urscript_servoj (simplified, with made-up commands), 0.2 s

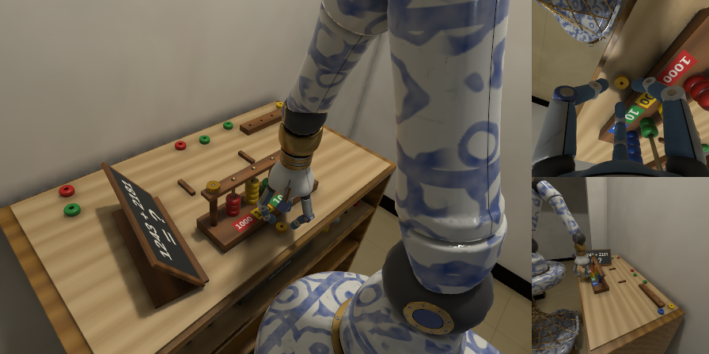R joints -15 17 -37 137 20 30 -39, 347 -103 60, 0 -1 -100, 100 1 0, 39, tips 0 -28 147, 24 13 146, -24 13 147. Torso joints 499. Base. Camera 75 305 570, 49 -59 -64, -71 -70 10
servoj([-0.2645, 0.2972, -0.6542, 2.3996, 0.3448, 0.5215, -0.6745])
rq_move(185)
set_thumb([0.000, -0.028, 0.147])
set_index([0.024, 0.013, 0.146])
set_middle([-0.024, 0.013, 0.147])
set_torso([0.499])
set_base([0.000, 0.000, 0.0000])

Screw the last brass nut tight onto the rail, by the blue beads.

servoj([-0.2056, 0.3519, -0.5909, 2.4109, 0.4204, 0.4626, -0.7408])
set_middle([-0.024, 0.014, 0.147])
